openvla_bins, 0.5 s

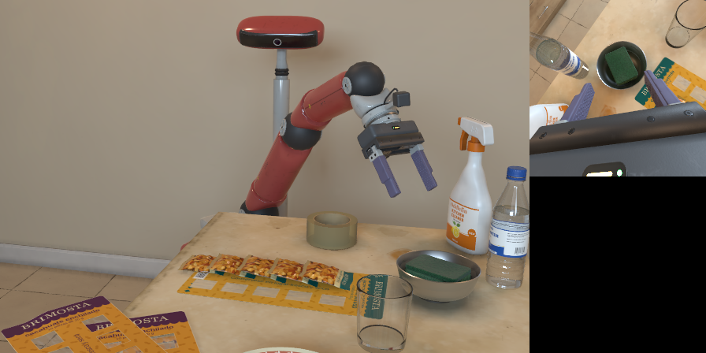R 262 17 1041, 33 88 -34, -85 12 -51, 80. Camera 463, 1 -97 -26

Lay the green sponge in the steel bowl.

done
